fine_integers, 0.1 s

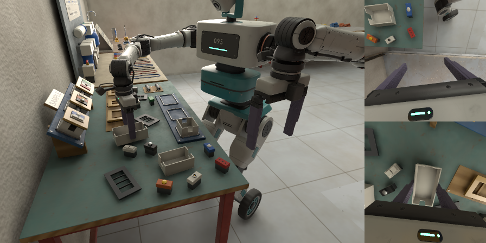R 578 -85 41, 0 0 -100, -26 -97 0, 71. L 430 421 187, 0 0 -100, -97 26 0, 128. Base. Camera 934 620 508, -59 -64 -49, -73 68 -1
57755,-8525,4067,-31123,4043,-4,7104,43006,42060,18675,-19081,24936,-55,12800,0,0,0

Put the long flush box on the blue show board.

55086,-9052,6167,-31367,1041,1,6140,42986,42060,18692,-19079,24933,-58,12800,-1,-2,-1
